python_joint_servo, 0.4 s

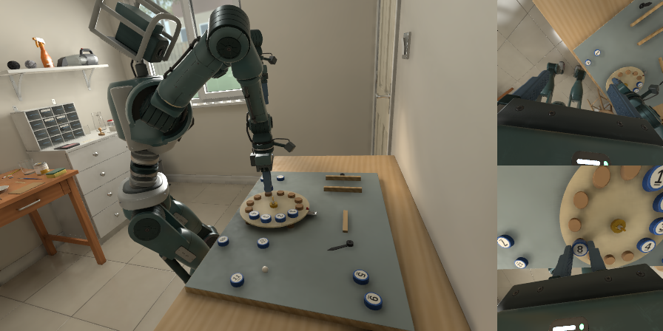R joints -41 135 10 131 -88 40 90, 323 -288 76, 0 -1 -100, -48 -88 0, 28. L joints 109 0 -81 77 -74 102 -99, 410 -76 325, 0 0 -100, 0 -100 0, 110. Torso joints 386. Base. Camera 30 -1015 453, 29 89 -36, 93 -35 -13
right.servo_j([-0.723, 2.357, 0.178, 2.289, -1.528, 0.698, 1.567])
right.gripper.move(0.028)
left.servo_j([1.895, -0.001, -1.413, 1.347, -1.283, 1.788, -1.734])
left.gripper.move(0.110)
torso.move(0.386)
base.move(0.000, 0.000, 0.000)

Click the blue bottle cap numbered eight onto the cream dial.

right.servo_j([-0.730, 2.355, 0.181, 2.291, -1.540, 0.699, 1.573])
right.gripper.move(0.000)
